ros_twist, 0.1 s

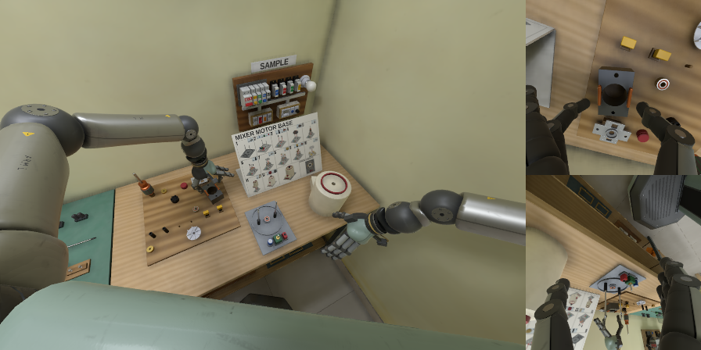R 400 -207 947, 11 46 -88, -97 25 1, 126, tips 0 -75 145, 23 74 147, 0 74 147, -23 74 146. L 574 293 914, 2 -2 -100, -70 71 -3, 68, tips 0 44 145, 23 -103 129, 0 -42 146, -23 -101 131. Base. Head 7 51. Camera 131 8 1572, 62 7 -78, 11 -99 0

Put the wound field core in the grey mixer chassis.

right_twist: {linear: {x: 0.000, y: 0.000, z: 0.000}, angular: {x: 0.00, y: 0.00, z: 0.00}}
right_gripper: {position: 0.126}
right_thumb: {thumb_x: 0.000, thumb_y: 0.000, thumb_z: 0.000}
right_index: {index_x: 0.000, index_y: 0.000, index_z: 0.000}
right_middle: {middle_x: 0.000, middle_y: 0.000, middle_z: 0.000}
right_ring: {ring_x: 0.000, ring_y: 0.000, ring_z: 0.000}
left_twist: {linear: {x: -0.005, y: -0.002, z: -0.049}, angular: {x: 0.05, y: 0.01, z: 0.00}}
left_gripper: {position: 0.068}
left_thumb: {thumb_x: 0.000, thumb_y: 0.000, thumb_z: 0.000}
left_index: {index_x: 0.000, index_y: 0.000, index_z: 0.000}
left_middle: {middle_x: 0.000, middle_y: 0.000, middle_z: 0.000}
left_ring: {ring_x: 0.000, ring_y: 0.000, ring_z: 0.000}
cmd_vel: {linear: {x: 0.000, y: 0.000}, angular: {z: 0.00}}
head: {pan: 0.00, tilt: 0.00}
